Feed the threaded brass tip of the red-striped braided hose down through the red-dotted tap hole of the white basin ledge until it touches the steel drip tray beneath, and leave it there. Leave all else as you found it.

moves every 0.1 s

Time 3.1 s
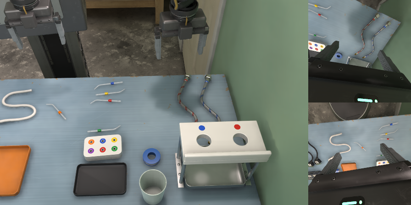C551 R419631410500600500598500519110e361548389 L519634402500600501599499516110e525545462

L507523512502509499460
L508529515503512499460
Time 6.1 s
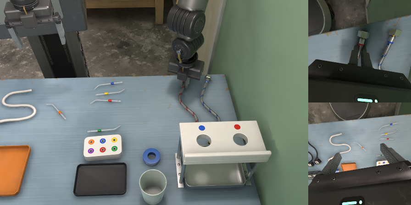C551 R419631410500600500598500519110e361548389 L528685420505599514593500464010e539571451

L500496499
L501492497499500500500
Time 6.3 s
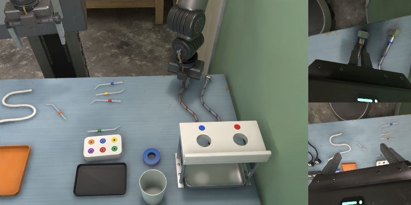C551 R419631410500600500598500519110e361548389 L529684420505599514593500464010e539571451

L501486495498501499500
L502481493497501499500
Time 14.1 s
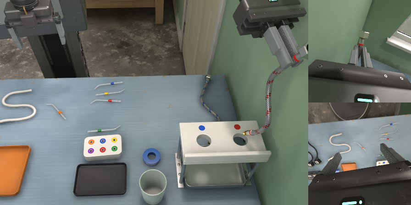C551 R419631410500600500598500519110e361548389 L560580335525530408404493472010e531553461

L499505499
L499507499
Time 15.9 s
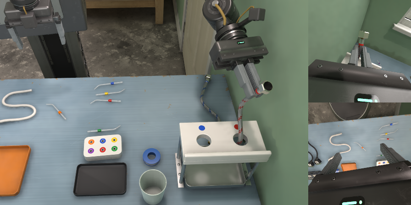C551 R419631410500600500598500519110e361548389 L554611343525530408404493472010e540565466

L502521492
L504519490
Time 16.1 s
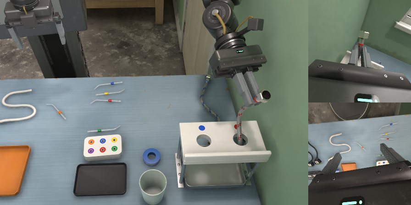C551 R419631410500600500598500519110e361548389 L555616341525530408404493472010e541567463

L504518488
L504518488
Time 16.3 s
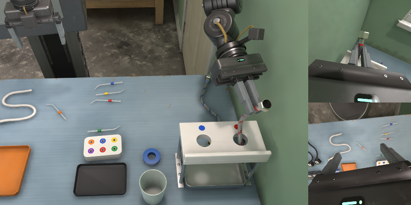C551 R419631410500600500598500519110e361548389 L556618339525530408404493472010e541569459

L504518488
L503517490
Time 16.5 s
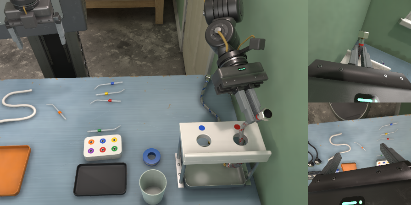C551 R419631410500600500598500519110e361548389 L557624336525530408404493472010e541571455

L502516493
L501513496
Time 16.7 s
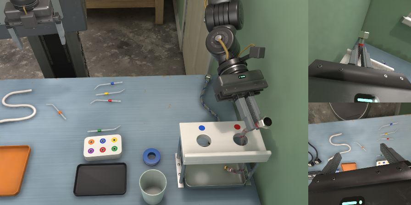C551 R419631410500600500598500519110e361548389 L557627334525530408404493472010e541573453

L501510498
L500505500
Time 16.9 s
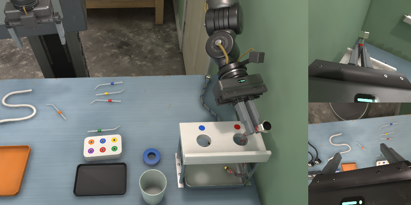C551 R419631410500600500598500519110e361548389 L558629333525529408404493472010e541575451

L500502500
hold
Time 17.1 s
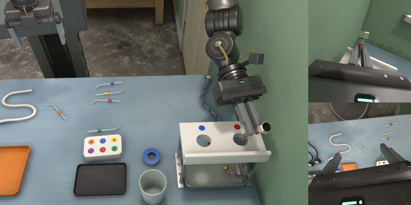C551 R419631410500600500598500519110e361548389 L558630333525530408404493472010e541575451

hold
L499500500500500500540
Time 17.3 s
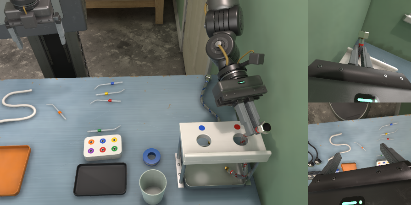C551 R419631410500600500598500519110e361548389 L558630333525530408404493472010e541575451

L499500500500500500540
L500500501500500500540
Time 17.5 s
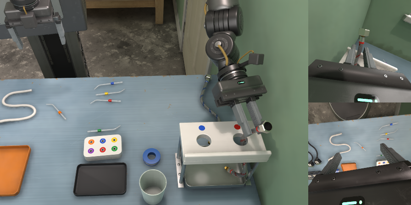C551 R419631410500600500598500519110e361548389 L558630333525530408404493472022e541575451

L500499501500500500540
L500499500500500500528
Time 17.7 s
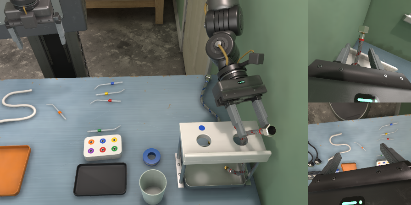C551 R419631410500600500598500519110e361548389 L558630333525530408404493472058e541575451

hold
hold
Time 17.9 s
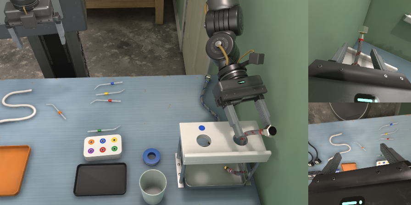C551 R419631410500600500598500519110e361548389 L558630333525530408404493472065e541575451

hold
L499499502
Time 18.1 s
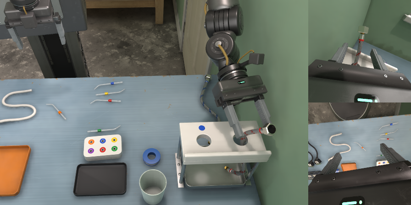C551 R419631410500600500598500519110e361548389 L558630333525530408404493472065e541575451

L496495511
L492490520
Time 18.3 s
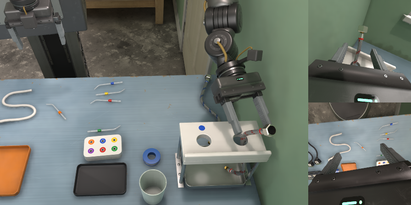C551 R419631410500600500598500519110e361548389 L557629336525530408404493472065e542574454

L487483528
L482478531
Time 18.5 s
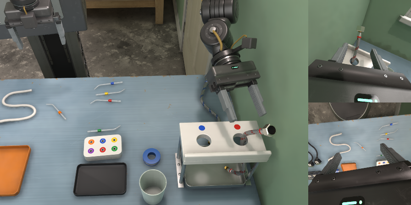C551 R419631410500600500598500519110e361548389 L553625343525529408404493472065e543573460

L479474528
L477472523
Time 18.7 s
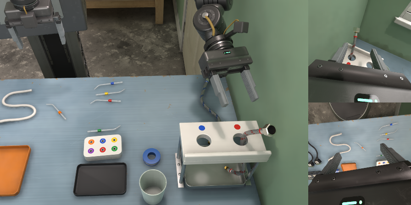C551 R419631410500600500598500519110e361548389 L549619349525529408404493472065e543571468

L479474516
L482478510
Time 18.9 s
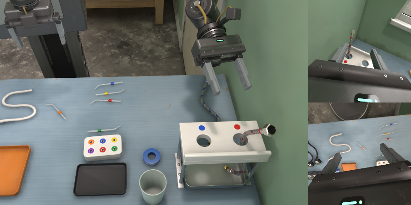C551 R419631410500600500598500519110e361548389 L544613352525529408404493472065e542567472

L490488505
L497496502
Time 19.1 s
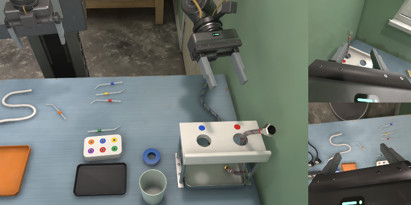C551 R419631410500600500598500519110e361548389 L542611353525529408404493472065e541565474

L500500500
hold
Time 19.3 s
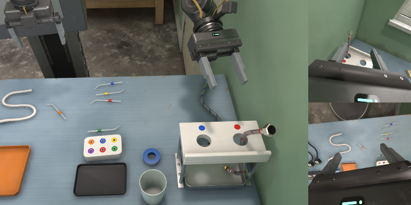C551 R419631410500600500598500519110e361548389 L543612353525530408404493472065e541565474

hold
hold
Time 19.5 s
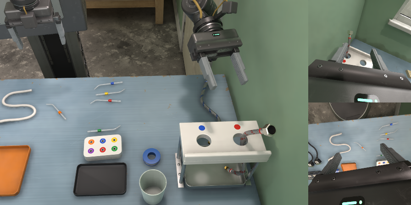C551 R419631410500600500598500519110e361548389 L543612353525530408404493472065e541565474

hold
hold
